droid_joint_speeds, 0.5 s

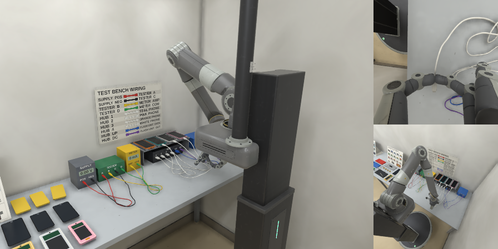R joints -7 61 -37 137 -60 -39 58, 333 -172 55, 2 0 -100, 99 12 2, 0, tips 0 -13 158, 30 104 173, 0 7 160, -30 98 175. Torso joints 879. Base. Camera -559 854 721, 71 -64 -30, -67 -74 1

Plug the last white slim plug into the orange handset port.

[-0.39, -0.40, -0.26, 0.01, -0.92, 0.02, 0.32, 1.00, 0.000, 0.003, -0.002, 0.000, 0.000, 0.000, 0.000, -0.006, -0.003, 0.000, -0.004, 0.001, -0.002, 0.000, 0.000, 0.000]
